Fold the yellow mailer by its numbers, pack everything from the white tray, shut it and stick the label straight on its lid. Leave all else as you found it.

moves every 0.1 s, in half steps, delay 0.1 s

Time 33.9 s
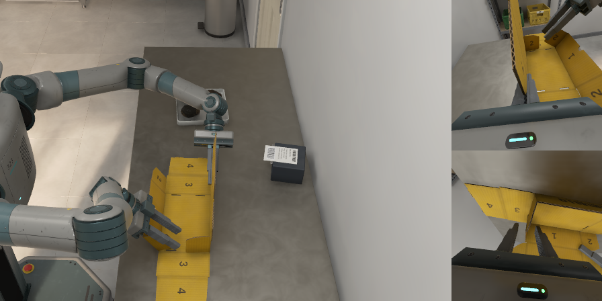C544 R476811476576565499500502600046e446718412 L500807531499555417400497499003e428772632

R510558507505498452500
R508550504e527590544
R514530501501500490500e511536519
R528514502500500504500e498492496
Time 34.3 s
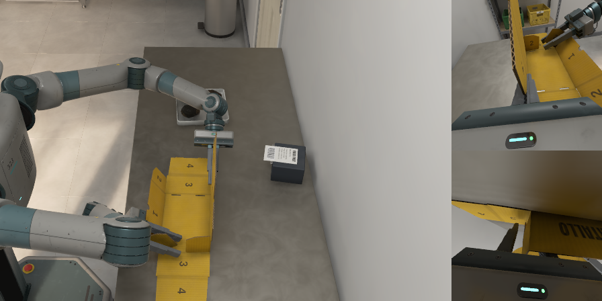C544 R478819477588548500500500600046e453735420 L500807531499555417400497499003e428772632

R542502500499500510500
R548496501501500514500e484472459
R550496501501500514500e483492453
R552500503e488500459
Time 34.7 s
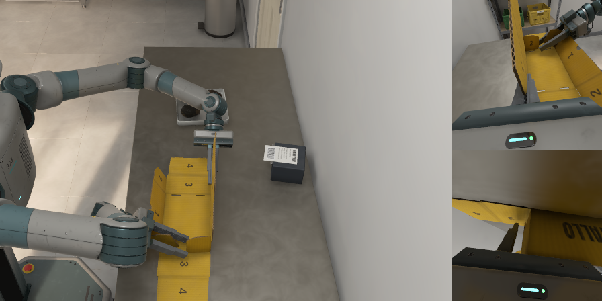C544 R483819478585553501499500600046e451731417 L500807531500555417400498499003e428772632

R540500502500500506500e493502480
Re497502490
R510498501
hold
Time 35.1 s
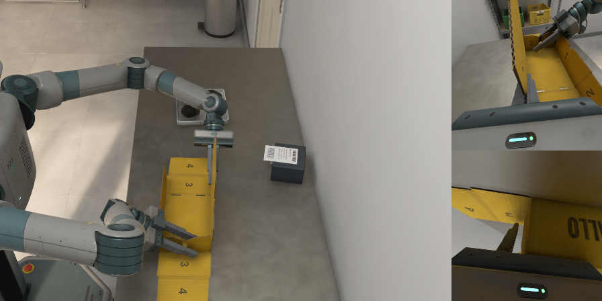C544 R489820478583556501499499600046e450731412 L500807531500555417400497499003e428772632

hold
hold
R498500498498502500460
R498500498498502500460
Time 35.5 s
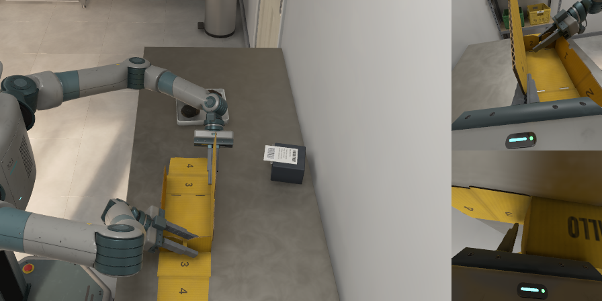C544 R490819478583556501499500600043e449731411 L500807531500555417400497499003e428772633

R498500498498502500472
hold
hold
hold
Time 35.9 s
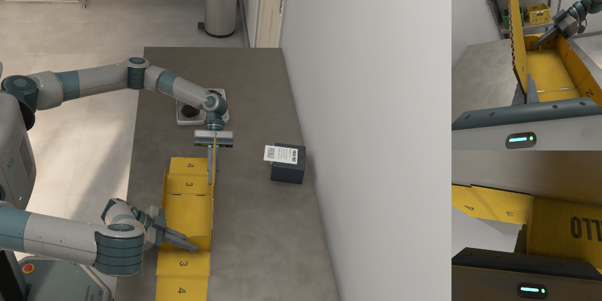C544 R490819478583556500500500600003e450731412 L500807531500555417400498499003e428772633

hold
hold
L498502496500500500531
hold
hold
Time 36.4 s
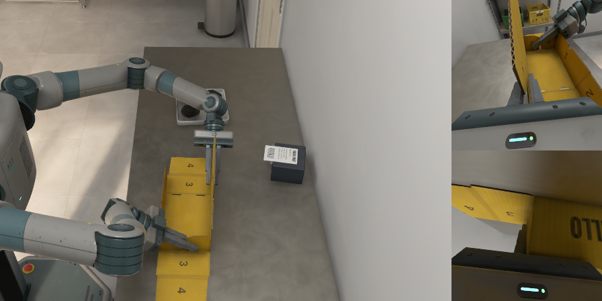C544 R490819478583556500500500600002e450731412 L500808531499555417400498499034e428772632

hold
L498496500
hold
L498500508502500500500
L494510534510500499500
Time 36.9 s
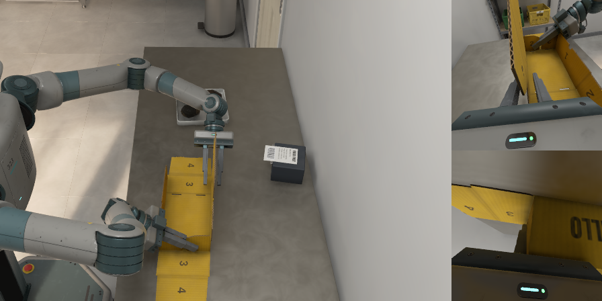C544 R490819478583556500500500600002e450731412 L500808531499555417400498499034e428772632

L490524564518502497500
L487532587522502495500
L481534589526502496500e476474533
L468524566533494490500
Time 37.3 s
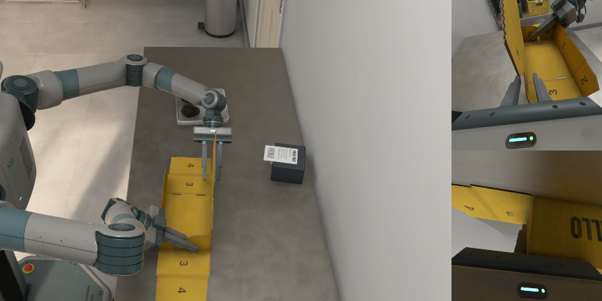C544 R490819478583556500500500600002e450731412 L499813543500564423400500500034e424770637

L454512535541486484500
L440504506552478475500
L433500486558474465500e485418525
L430498464564478462500e519416491
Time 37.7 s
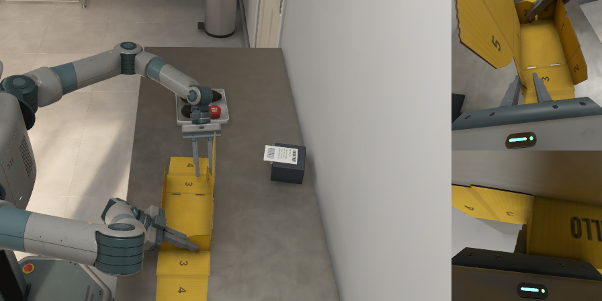C544 R490819478583556501499500600002e450731412 L491815547515581443401512491034e419760644

L435496446568482462500e559420447
L452494429568488468500
L475492416564492474500
L503492412559496481500
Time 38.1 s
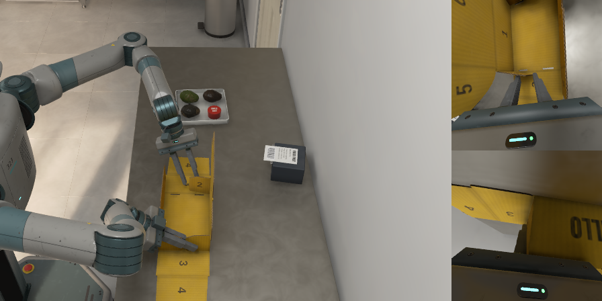C544 R489819478583556501499500600002e449731412 L483815539533590473406532491034e426750638

L527494413553498487500
L548496425539498492500
L560496441
L548496465
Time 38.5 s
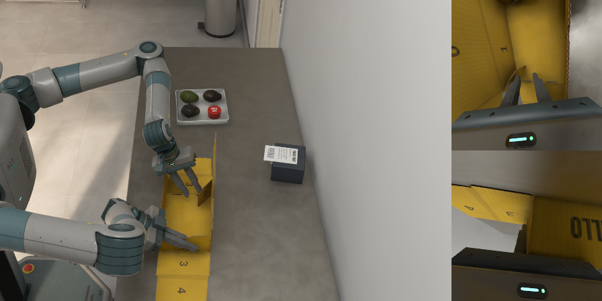C544 R490819478583556500500500600002e450731412 L487814526540591498408540500034e443743613

L523496485
L481490511496500502500
L446482535490502503500e473496557
L436466568483502509500e448490599
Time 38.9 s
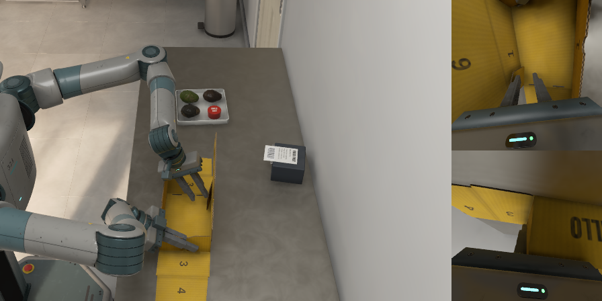C544 R490819478583556500501500600002e450731412 L490814524540592499408540500034e446742606

L441450589479502515500e429484624
L439432589478502527500
L423424576480506539500
L395440552481508547500
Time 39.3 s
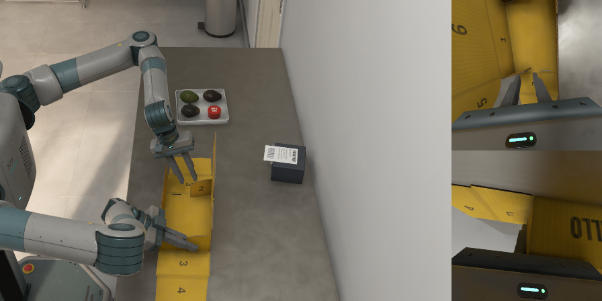C544 R490819478583556500500500600002e450731412 L480806537531594489405531497034e437740624

L366466536483510551500
L350490523483510551500e455514553
L355500518485508547500e459518548
L393502512490506535500e472516532
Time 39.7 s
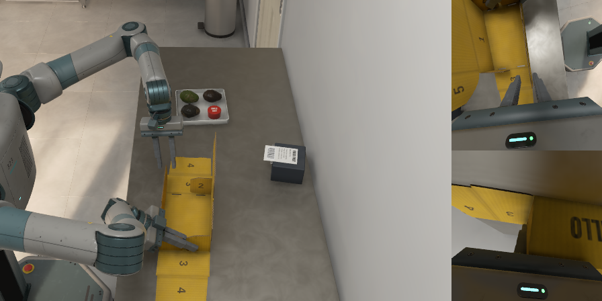C544 R490819478583556500500500600002e450731412 L457801544502598478400502501034e426739638

Le487512515
hold
hold
hold
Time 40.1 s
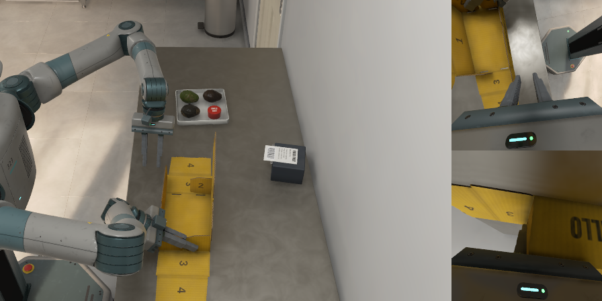C544 R490819478583556500500500600002e450731412 L450801545493597476400494502034e424740640

hold
hold
L496498500
hold
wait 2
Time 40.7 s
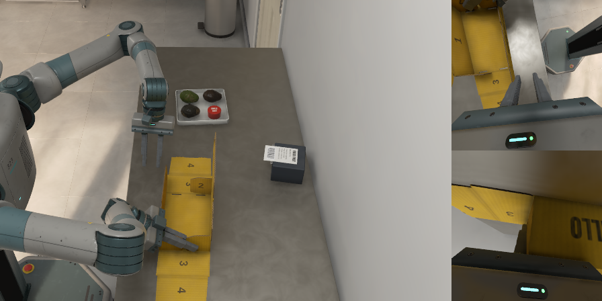C544 R490819478583556500500500600002e450731412 L450801545493597476400493502034e424740640

L498524498500500500466
L500552498
L502576498
L508580500500500498500
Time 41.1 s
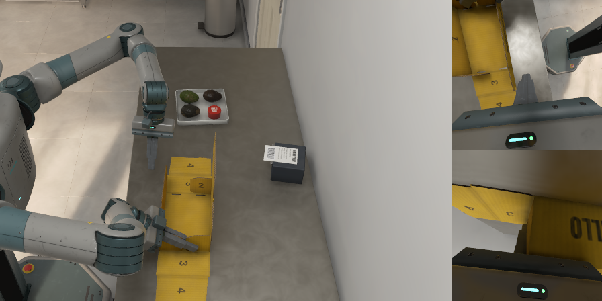C544 R490819478583556500500500600002e450731412 L450807545492597476400493502000e424744640

L535558514506498492500e509518490
L565532526515496485500e515502485
L587510521e523492475
L592500503509498490500e532492464
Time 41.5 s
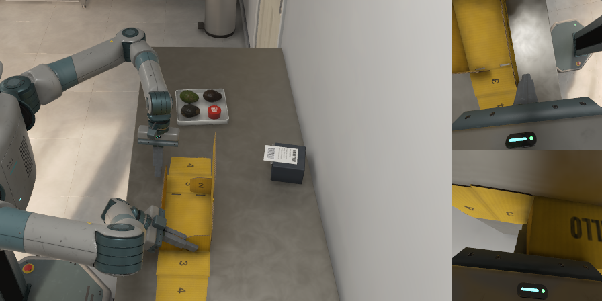C544 R490819478583556500500500600002e450731412 L456815547497598480400497501000e425746639

L588502475e545500449
L579502451e554502435
L560504429
L539508416
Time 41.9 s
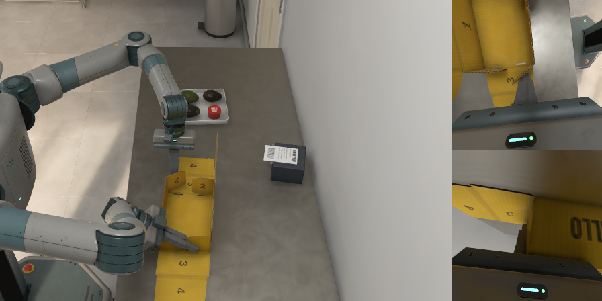C544 R490819478583556498502500600003e450731413 L471815542499598482400499501000e433746629

L509514410
L485518411
L460520424500500498500
L447518439
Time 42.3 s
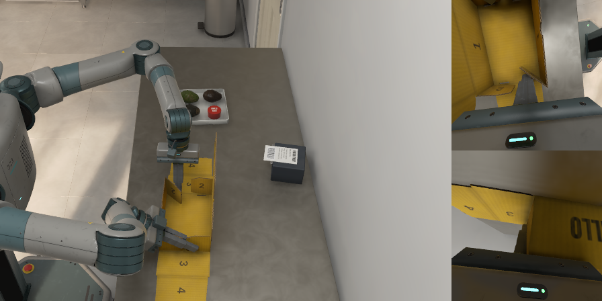C544 R490819478583556500500500600002e450731412 L471818528500599483400500501000e440747619

L454512461
L477502483
L513478517504500500500
L543452545508500500500e493464510
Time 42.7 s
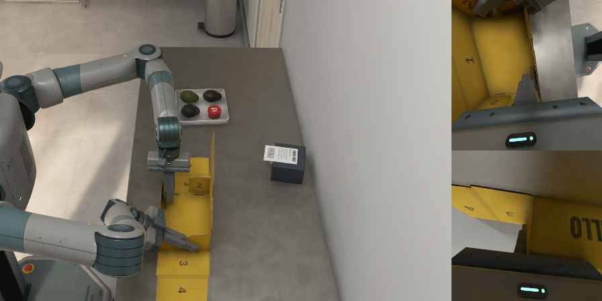C544 R489820478583556501499500600002e449731412 L466819524500599483400500501000e442748617

L548420567514500499500e489442513
L532402574520500499500e490428507
L503396552524500499500e497422490
L482404535524496501500e499426484
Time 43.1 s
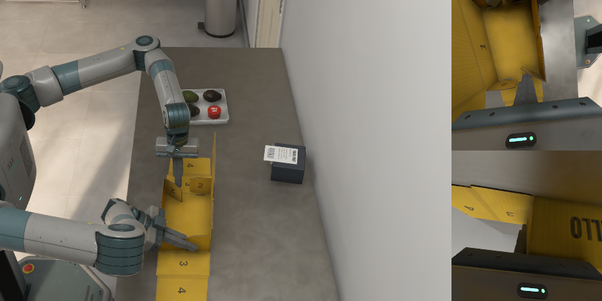C544 R490820478583556500500500600002e450731412 L473806535500600492400500501000e440737618

L483432555516472505500e483450515
L492460598506442506500e456478562
L502482634496412508500e434502596
L507496651491394510500e419514611
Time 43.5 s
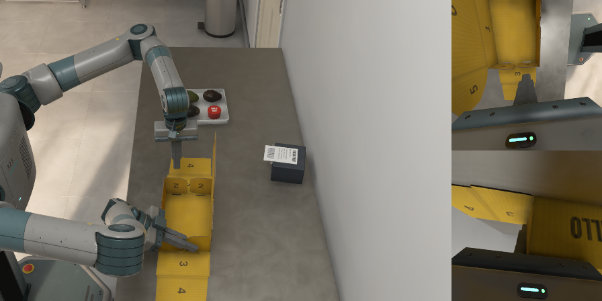C544 R490820478583556500500500600002e450731412 L471797544499600498402499483000e438731621

L511510651489386511500e416522607
L515524647489384511500e416528597
L520542641491382512500e419536587
L522556636491382512500e423538576
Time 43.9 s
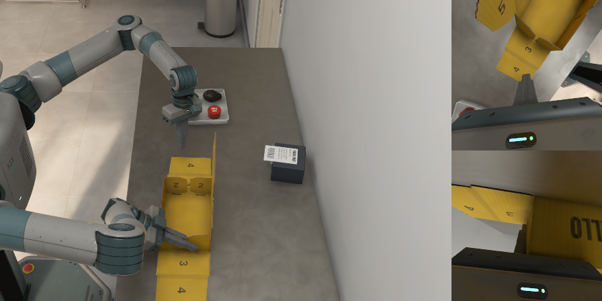C544 R490820478583556500500500600002e450731412 L474800571496599489437489423000e421735642

L524566632491382512500
L523566622491390510500
L517548589494420506500
hold
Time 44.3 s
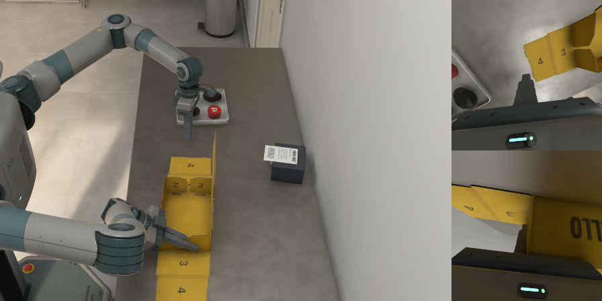C544 R490820478583556500500500600002e450731412 L478809589498599483487483402000e412740650

R498498498500500498500 L503508518
hold
hold
hold
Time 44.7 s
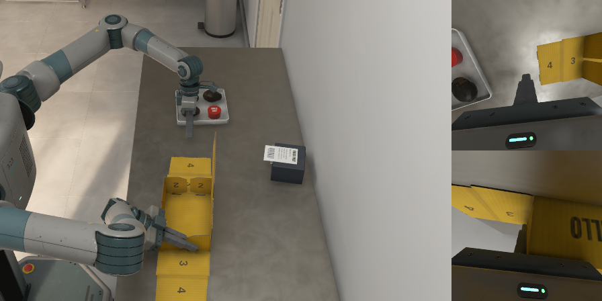C544 R490819478583556500500500600002e450731412 L479812593500598482499482402000e408742653

R498498498508500498500e495518476 L498496498500500500540
R498498496514500499500e490530457 L498496498500500500540
R498498494522500499500 L498496498500500500540
R498498492522500499500e482542439 L498504496500500500533
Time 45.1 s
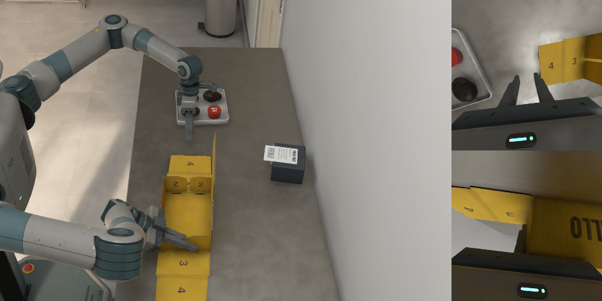C544 R490819478583556502500496600002e449732410 L479812593500598482499482402049e408742653

R498498492518500499500 L499538486498500500500
L497570476494500500500
L498564472492500500500
R500498500 L498534472490500499500
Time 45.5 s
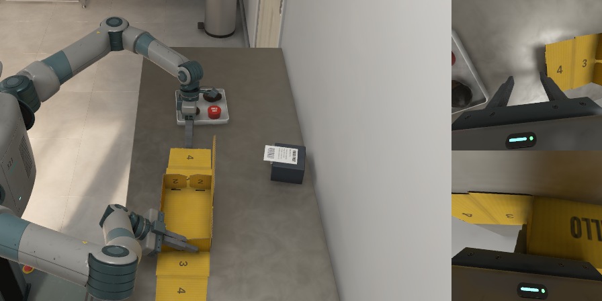C544 R490819477583556507500487599002e446737401 L479820590499598480500480402072e409746653

R500500500496500498500 L498496472480500499500
R500500502492500500500 L498472470466500500500
R498500502486500499500 L498458462456500499500
R500500504484500499500 L499448450452500499500e481512515
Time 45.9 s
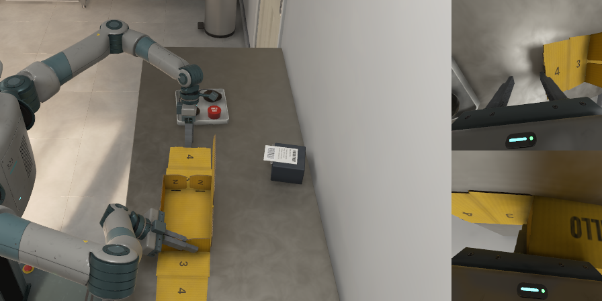C544 R490819477583556505500491600002e447737403 L479818586500594465500465406072e407748655

R500500504484500499500 L500442438460500500500e492506506
R500500504486500499500 L500436428470500500500e506498494
L499440414482500499500e525490483
L498446404e535484476
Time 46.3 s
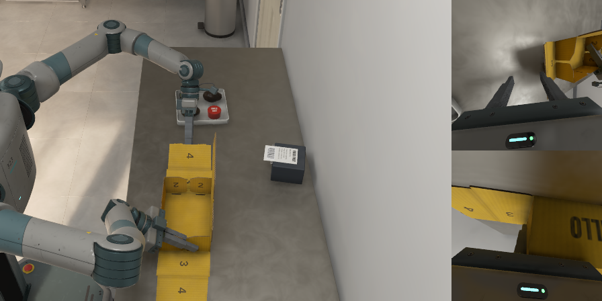C544 R490820478583556501500499600002e449735407 L479810577500586449500449414072e405749655

L497454388494500500500e550486465
L497464374494500500500e559490457
L498486364492500500500e563496452
L498504362490500499500
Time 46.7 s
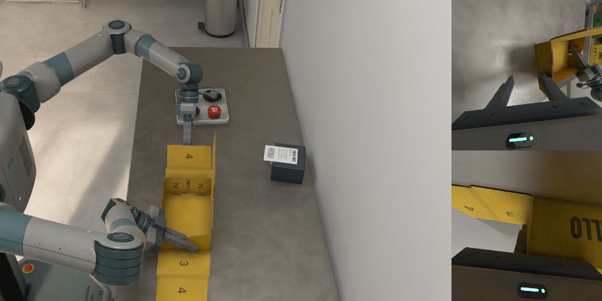C544 R490820478583556500500500600002e449735409 L479803557500584445500445416072e414746649

L496512370
L497508382
L498502394502500500500
L496498400510502501500
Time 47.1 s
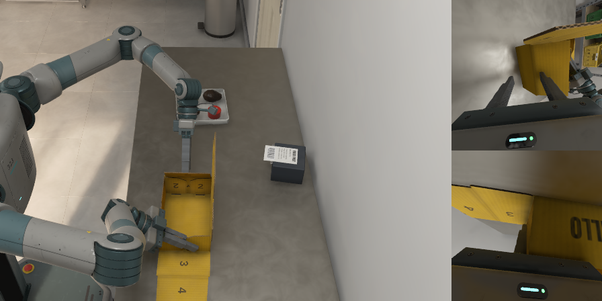C544 R490820478583556501499499600002e449735408 L479805540500582443500443418071e421747643

L495508420538502500500e584442399
L497522448566502500500e596410365
L499532476582500499500
L500538496580500499500
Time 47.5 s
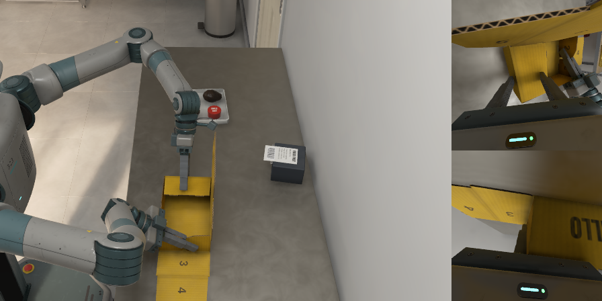C544 R490820478583556500500500600002e449735409 L478807528499595468499468405072e437736623

L501546514564500498500
L500552530548500499500
L499548544
L503540548514500493500
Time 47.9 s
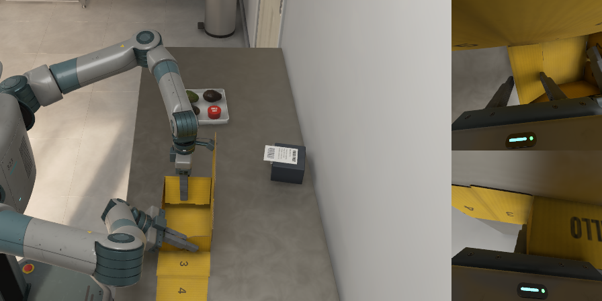C544 R490820478583556500500500600002e449735409 L478814530500600496499496400072e443730610

L522526539506498466500
L541510524504498436500e482482529
L556498509503500416500e485472519
L558492501501502410500e494492508
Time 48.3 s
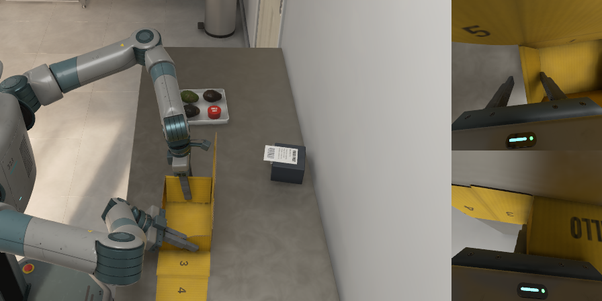C544 R490820478583556500501500600002e449735409 L484818536526597501500501400072e441729613

L558492497499502410500e502520506
L558492495499502410500
L550492495497502420500
L534490494497500444500
